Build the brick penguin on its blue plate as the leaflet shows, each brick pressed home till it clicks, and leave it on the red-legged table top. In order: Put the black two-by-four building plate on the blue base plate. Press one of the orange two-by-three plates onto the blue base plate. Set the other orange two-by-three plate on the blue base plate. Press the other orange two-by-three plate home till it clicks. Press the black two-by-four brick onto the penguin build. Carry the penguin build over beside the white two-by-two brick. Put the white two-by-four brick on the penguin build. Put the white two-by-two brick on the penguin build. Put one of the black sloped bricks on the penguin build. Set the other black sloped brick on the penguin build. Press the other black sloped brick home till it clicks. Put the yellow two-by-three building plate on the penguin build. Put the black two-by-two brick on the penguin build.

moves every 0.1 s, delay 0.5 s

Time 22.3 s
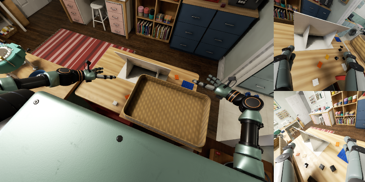C561 R596638346452533581586534538126t500425646i512574647m488574647e590622226 L453648366572551547567464435126t500575645i512426647m488426647e371572287

R500499499 L500498498
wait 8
R501499498 L500499499t500499500i500501500m500501500
R502495497 L499499501500502502500t500491500i500509500m500509500
R506492495 L497498503501504504500t500488500i500512500m500512500
R517490490500500499500 L494498506501506508500t500489500i500511500m500511500
R527491484499500498500 L492499508501508511500t500492500i500511500m500511500
R533492478499500497500 L490500510501508515500t500494500i500511500m500511500
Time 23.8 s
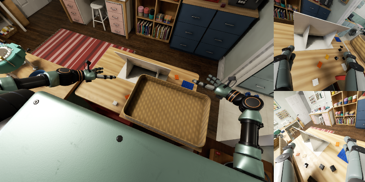C561 R596638346452533581586534538126t500425646i512574647m488574647e590622226 L453648366572551547567464435126t500575645i512426647m488426647e371572287

R535497473499500497500 L488499512501508518500t500494500i500511500m500511500
R538500469498500497500 L486497513502507521500t500494500i500510500m500510500
R537504465498500496500 L483496514503505523500t500493500i500504500m500504500
R533506462498500495500 L479495515503502526500t500492500i500504500m500504500
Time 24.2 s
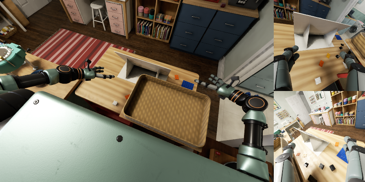C561 R600635343452534581587533537126t500425646i512574647m488574647e596619223 L451648368571556542565470430106t500562646i512439647m488439647e372571289

R531510458497501495500 L475492516504499528500t500501500i500502500m500502500
R526515452495501495500 L470486517505493531500t500494500i500509499m500509499
R519520446494501495500 L465478518507487532500t500497500i500501500m500501500
R507523445494502495500 L464467520506479525500i500501500m500501500
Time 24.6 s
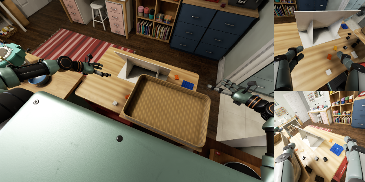C561 R615635332454538580588530536126t500425646i512574647m488574647e607611212 L446648374558573536562489423086t500555646i512452647m488452647e373571292

R497525448494502496500 L466461521505475516500t500499499i500497500m500497500
R486527452493503497500 L474463521503478506500
R479529455493504498500 L483470519501484500500
R471530458493504499500 L491482513500491497500
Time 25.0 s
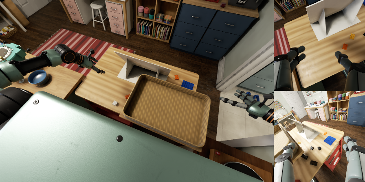C561 R627640313458546578591526534126t500425646i512574647m488574647e616597196 L434644382522587543564520426075t500549646i512458646m488458646e375575294

R466532459492505500500 L495491506500495498500
R461533461491506501500 L497496501
R459533463492507501500 L499498499
R460530469493507502500
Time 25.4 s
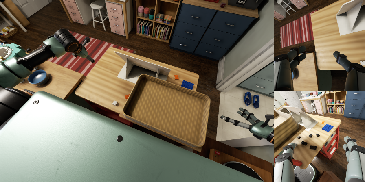C561 R624652293464556575593524528126t500425646i512574647m488574647e620579184 L421630392491586550578537450075t500547645i512455647m488455647e379580299

R462528474493506502500
R463528478493506502500
R463529479493507503500
R461532479493508503500
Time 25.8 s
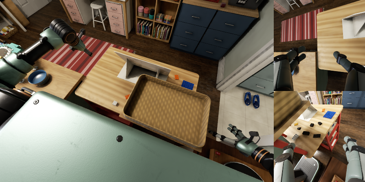C561 R610666276470564571595526517126t500425646i512574647m488574647e616577175 L419626394490587549582535455075t500547645i512455646m488455646e380581300

R459534479493508503500
R458536480493509504500
R456539480493510504500
R457540482493510504500
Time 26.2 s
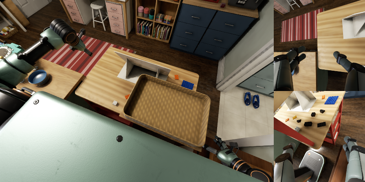C561 R594679266474569567595530505126t500425646i512574647m488574647e597590165 L419626394490587549582535455075t500547645i512455646m488455646e380582300

R457543484493510504500
R459546486494510504500
R461548487494510504500
R469543490495508503500
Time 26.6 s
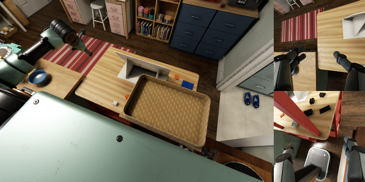C561 R577694258479574564593535489126t500425646i512574647m488574647e569602161 L419626394490587549582535455075t500547645i512455646m488455646e380582300

R479537493497505501500
R489526496498502500500
R496515497
R500506498
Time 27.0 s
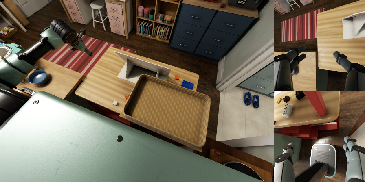C561 R559713252485579560588539472126t500425646i512574647m488574647e546610168 L419626394490587549582535455075t500547645i512455646m488455646e381582300

hold
hold
hold
hold
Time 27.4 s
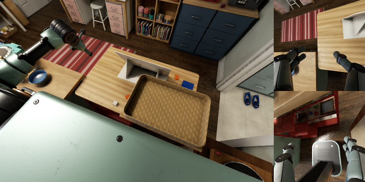C561 R551727250487581557585539464126t500425646i512574647m488574647e541614175 L420626394490587549582535455075t500547645i512455646m488455646e381582300

hold
L502497498
hold
R501500498
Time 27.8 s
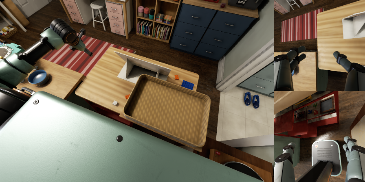C561 R551727250487581557585539464126t500425646i512574647m488574647e541615175 L419626394490587549582535455075t500547645i512455646m488455646e381582300

hold
hold
R501499500 B500500499
B500500494
B500499484
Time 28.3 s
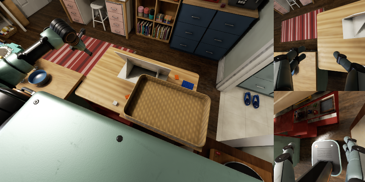C561 R551727250487581557585539464126t500425646i512574647m488574647e541614175 L420626394490587549582535455075t500547645i512455646m488455646e380581300

B500498471
R501500499 B499497461
B499496451
B499495442
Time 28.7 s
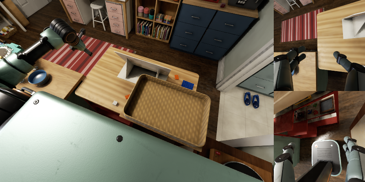C561 R551727250487581557585539464126t500425646i512574647m488574647e541614175 L420626394490587549582535455075t500547645i512455646m488455646e381581300

B500495434
B499495428
B499494422
B499494419
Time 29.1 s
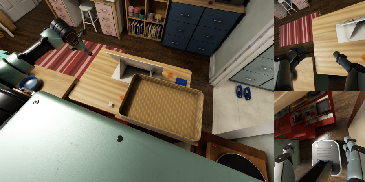C561 R551727249487581557585539464126t500425646i512574647m488574647e541614175 L420626394490587549582535455075t500547645i512455646m488455646e381581300

B499494419
B499494419
B499494420
B499494423
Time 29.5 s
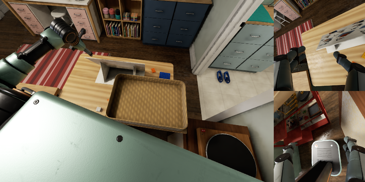C561 R551727249487581557585539464126t500425646i512574647m488574647e541614175 L420626394490587549582535455075t500547645i512455646m488455646e381581300

B499495430
B499495435
B499496445
B499496453
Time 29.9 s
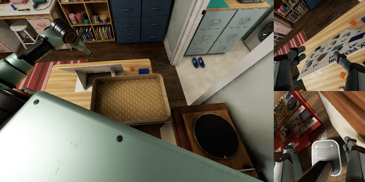C561 R551727249487581557585539464126t500425646i512574647m488574647e541614175 L420626394490587549582535455075t500547645i512455646m488455646e380581300

B500497463
B500498475
B500499486
B500501493
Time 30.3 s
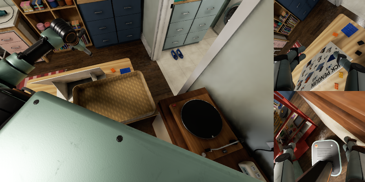C561 R551727249487581557585539464126t500425646i512574647m488574647e541614175 L420626394490587549582535455075t500547645i512455646m488455646e380582300

B500502489
B501505477
B502507463
B503509451
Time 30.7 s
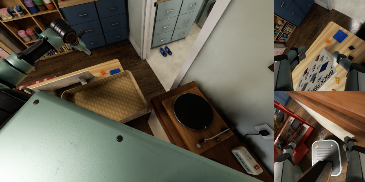C561 R551727249487581557585539464126t500425646i512574647m488574647e540614175 L420626394490587549582535455075t500547645i512455646m488455646e380582300

B503510441
B504512433
L501499499 B504514428
B505514424
